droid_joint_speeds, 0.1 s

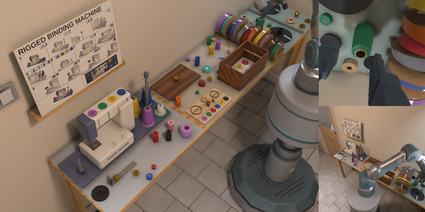R joints 31 46 91 31 32 -61, 632 -281 141, 33 12 -94, -12 99 9, 50. Torso joints 188. Base. Camera -609 1232 1341, 57 -36 -74, -53 -85 0

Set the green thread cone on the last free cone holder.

[-0.02, 0.09, -0.03, 0.04, -0.05, -0.03, 0.44, 0.000, 0.000, 0.000, 0.00]
